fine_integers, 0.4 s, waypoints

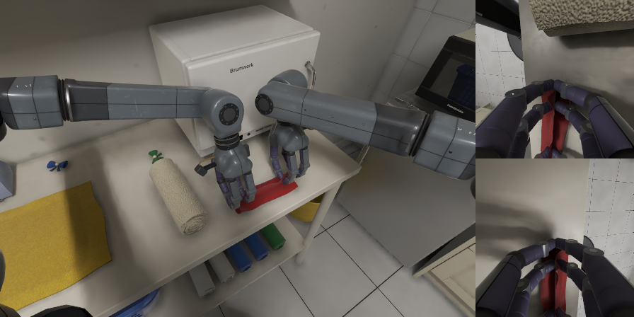R 621 -17 30, -19 -19 -96, -68 -68 26, 0, tips 22 -5 177, 22 7 177, -22 10 177, -22 -7 177. L 497 112 32, -19 -19 -96, 68 68 -27, 0, tips 22 5 176, 22 -8 177, -22 -9 177, -22 9 177. Head 14 47. Camera 127 18 606, 66 17 -73, 25 -97 0
62093,-1700,3050,26696,-11078,-1490,0,2198,-527,17651,2211,716,17732,-2211,1035,17721,-2211,-676,17704,49714,11223,3190,-11537,-27821,3772,0,2192,472,17634,2211,-770,17731,-2211,-916,17740,-2211,899,17706,2488,8215

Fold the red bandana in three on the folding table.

62150,-1574,3018,26678,-11079,-1495,0,2199,1909,16259,2211,-2932,15487,-2211,-2588,15587,-2211,2952,15507,49768,11353,3192,-11527,-27829,3774,22,2192,-1960,16243,2211,2879,15533,-2211,2727,15542,-2211,-2702,15562,2491,8215
